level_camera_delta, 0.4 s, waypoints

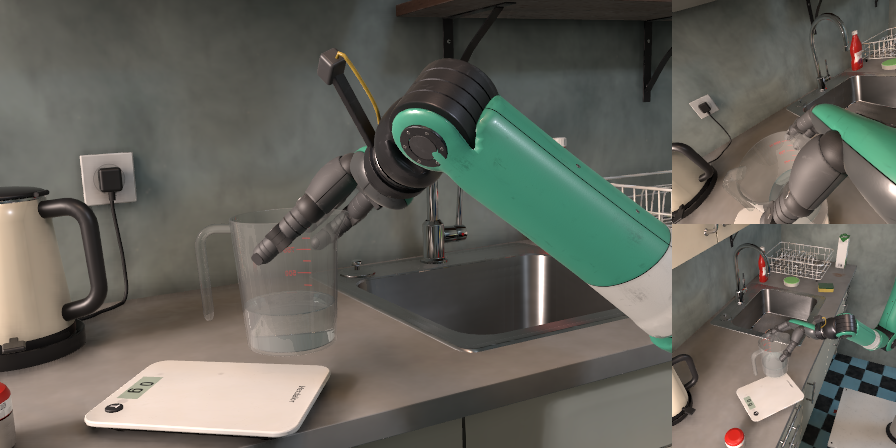R -52 134 755, -73 62 29, 36 -1 93, 110, tips 21 -8 153, 29 126 154, 5 120 155. Camera 1213, -1 16 99, 100 5 0

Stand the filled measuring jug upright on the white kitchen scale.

R449496440500489500486t502529503i499480504m501492500
